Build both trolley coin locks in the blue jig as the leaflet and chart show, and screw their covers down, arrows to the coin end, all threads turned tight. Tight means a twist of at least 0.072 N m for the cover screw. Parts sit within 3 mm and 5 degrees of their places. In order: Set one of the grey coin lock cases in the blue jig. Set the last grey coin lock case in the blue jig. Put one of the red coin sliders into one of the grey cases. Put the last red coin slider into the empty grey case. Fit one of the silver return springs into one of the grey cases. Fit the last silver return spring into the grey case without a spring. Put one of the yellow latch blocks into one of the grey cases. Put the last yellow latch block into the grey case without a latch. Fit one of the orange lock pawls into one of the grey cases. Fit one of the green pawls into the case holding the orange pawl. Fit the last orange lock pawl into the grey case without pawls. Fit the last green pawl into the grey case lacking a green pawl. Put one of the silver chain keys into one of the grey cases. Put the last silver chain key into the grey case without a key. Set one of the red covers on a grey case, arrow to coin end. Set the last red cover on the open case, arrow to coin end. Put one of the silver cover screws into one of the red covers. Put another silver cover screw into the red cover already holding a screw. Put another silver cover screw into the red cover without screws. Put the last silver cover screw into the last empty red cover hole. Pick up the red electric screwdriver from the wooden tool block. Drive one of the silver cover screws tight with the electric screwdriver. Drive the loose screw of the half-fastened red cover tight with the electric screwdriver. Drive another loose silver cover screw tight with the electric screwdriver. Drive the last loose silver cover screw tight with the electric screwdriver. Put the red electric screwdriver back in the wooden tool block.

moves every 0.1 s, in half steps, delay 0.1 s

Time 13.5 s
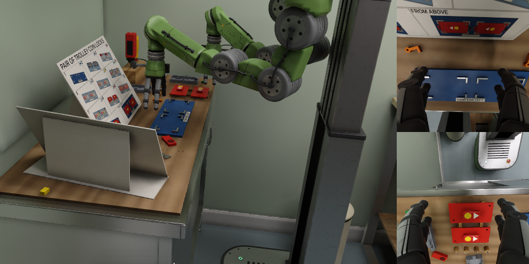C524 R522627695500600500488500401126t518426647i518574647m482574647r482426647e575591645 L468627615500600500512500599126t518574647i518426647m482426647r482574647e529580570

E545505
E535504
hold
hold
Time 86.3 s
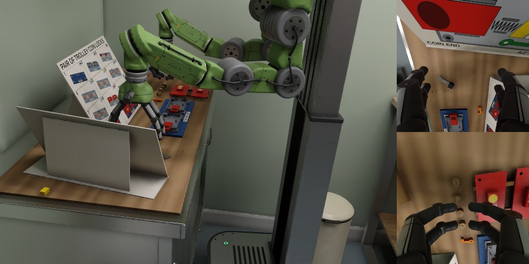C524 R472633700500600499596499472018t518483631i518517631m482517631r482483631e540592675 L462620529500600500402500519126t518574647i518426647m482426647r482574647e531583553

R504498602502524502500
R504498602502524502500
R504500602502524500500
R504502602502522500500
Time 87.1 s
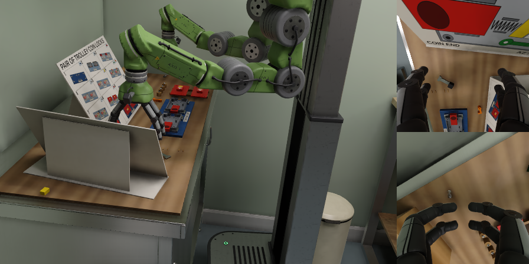C524 R472634739500600499584499445018t518483631i518517631m482517631r482483631e531590693 L462620529500600500402500519126t518574647i518426647m482426647r482574647e531583553

R503512544502508500500
R502508520
hold
hold
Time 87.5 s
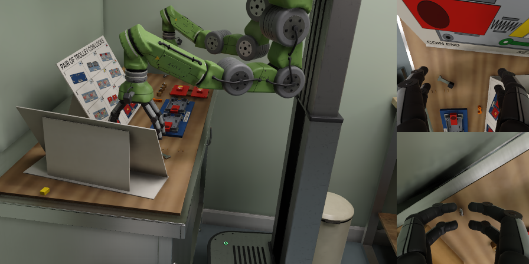C524 R472637750500600500580499440018t518483631i518517631m482517630r482483631e528590699 L462620530500600500402500519126t518574647i518426647m482426647r482574647e531583553

hold
hold
hold
R502498496
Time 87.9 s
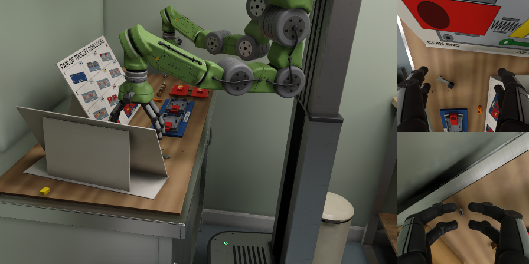C524 R472637749500600500580500440018t518483631i518517631m482517630r482483631e528590699 L462620529500600500402500519126t518574647i518426647m482426647r482574647e531583553

hold
hold
hold
R498512502500488502500
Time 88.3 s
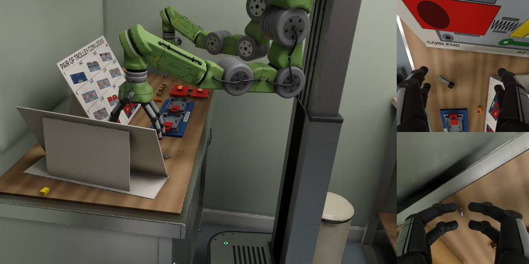C524 R472637749500600500580500440018t518483631i518517631m482517630r482483631e529590698 L462620529500600500402500519126t518574647i518426647m482426647r482574647e531583553

R496524506500478502500
R496534506500478500500
R498534504500482500500
R500528500
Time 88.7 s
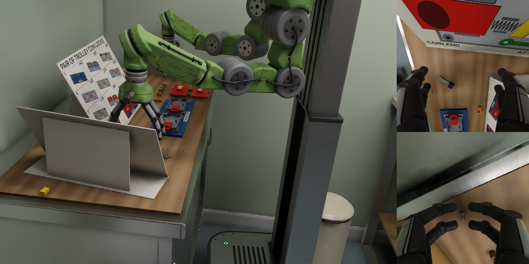C524 R471644750500600500588500452018t518483631i518517631m482517630r482483631e528592699 L462620529500600500402500519126t518574647i518426647m482426647r482574647e531583553

R502518500
hold
hold
hold
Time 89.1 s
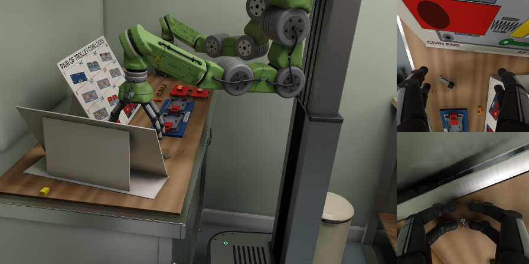C524 R471646750500600500589500454018t518483631i518517631m482517631r482483631e528593699 L462620529500600500402500519126t518574647i518426647m482426647r482574647e531583553

R502498498
Rt500502500i500497500m500497500r500503500
Rt500505500i500495500m500495500r500505500
Ri500495500
Rt500504500i500495500m500495500r500505500
Rt500503500i500495500m500495500r500505500
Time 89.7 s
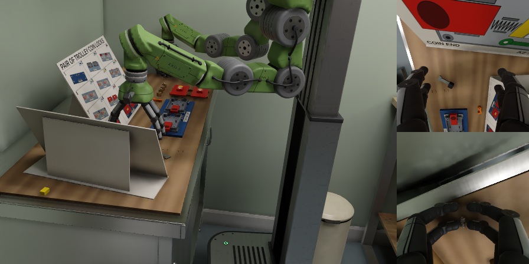C524 R471646750500600500589500454010t518487631i518513631m482514631r482487631e528593699 L462620529500600500402500519126t518574647i518426647m482426647r482574647e531583553

Rt500503500i500495500m500495500r500505500
Rt500504500i500495500m500495500r500505500
Rt500504500i500495500m500500499r500500499
Rt500504500m500500499r500500499
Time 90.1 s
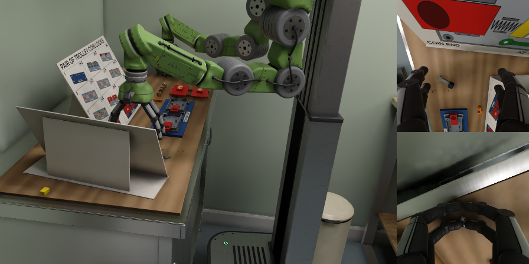C524 R471646750500600500589500453000t518491631i518507631m482510632r482490632e528593699 L462620529500600500402500519126t518574647i518426647m482426647r482574647e531583553

Rt500500499i500499499m500497498r500503498
Rt500501498i500497497m500495498r500505498
hold
Ri500496497m500494497r500507497
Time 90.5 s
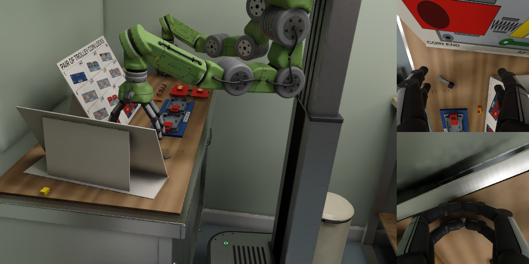C524 R471646750500600500589500453000t518492630i518506630m482511631r482490631e528593699 L462620529500600500402500519126t518574647i518426647m482426647r482574647e531583553

R502488500i500498499m500495498r500505498
R500474498
R492460490500498500500i500498499
R479456474
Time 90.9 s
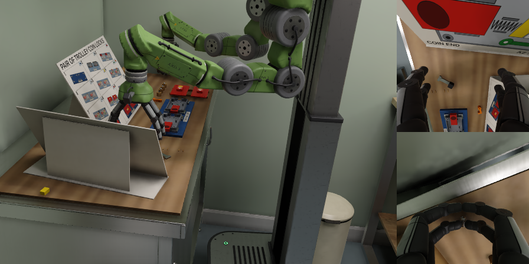C524 R470642750500600500589500454000t518492630i518505630m482511631r482490632e528591699 L462620529500600500402500519126t518574647i518426647m482426647r482574647e531583553

R461458449500496500500
R448466421500494500500
R460480395500494500500
R479486378500494500500
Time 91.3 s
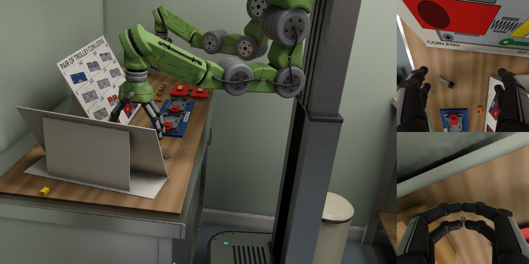C524 R461635735500600500590500457000t518492630i518505630m482510631r482490632e524589693 L462620529500600500402500519126t518574647i518426647m482426647r482574647e531583553

R499494370500492500500
R509496368498492500500
R513500368498490500500
R511500370498490500500
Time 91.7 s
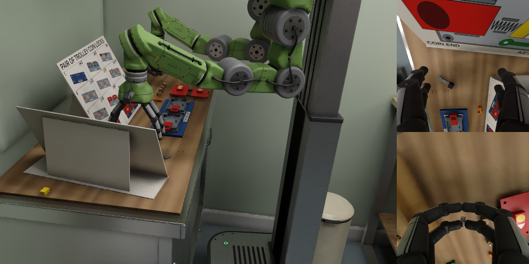C524 R462634709499600501593501462000t518492630i518505630m482510631r482490632e531593679 L462620529500600500402500519126t518574647i518426647m482426647r482574647e531583553

R511500370498490498500
R511500368498490498500e527500451
R511500368498490498500e523498455
R511500368498490500500e519502460
